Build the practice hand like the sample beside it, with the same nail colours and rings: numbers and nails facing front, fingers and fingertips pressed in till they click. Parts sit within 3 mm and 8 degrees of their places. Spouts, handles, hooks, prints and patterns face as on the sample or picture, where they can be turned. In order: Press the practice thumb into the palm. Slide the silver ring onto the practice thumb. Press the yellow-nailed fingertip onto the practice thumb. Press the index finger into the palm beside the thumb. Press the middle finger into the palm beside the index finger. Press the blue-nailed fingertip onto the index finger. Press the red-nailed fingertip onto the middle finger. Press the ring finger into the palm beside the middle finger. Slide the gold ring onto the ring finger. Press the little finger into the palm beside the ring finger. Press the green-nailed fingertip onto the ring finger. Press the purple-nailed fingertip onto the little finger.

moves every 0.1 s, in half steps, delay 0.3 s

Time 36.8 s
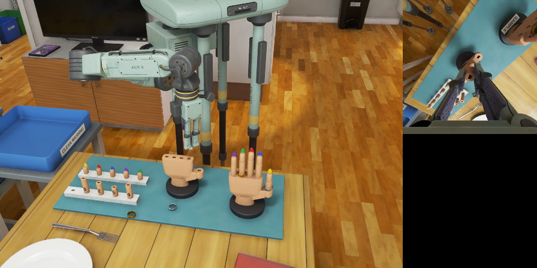C533 R485654476499600500541501409017e404609517

R481546500499510498500
R477538501
R485524501
R492512501
R496506501
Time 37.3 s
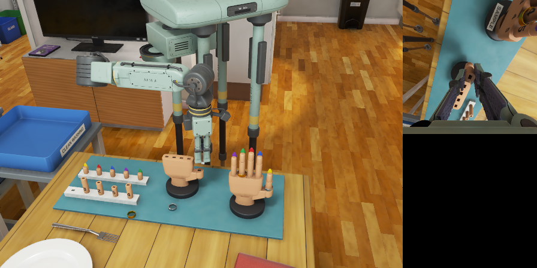C533 R490665473500600500516500401017e410611512

hold
hold
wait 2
R497504499498502501500
R493510498497502503500
R493520498497500503500
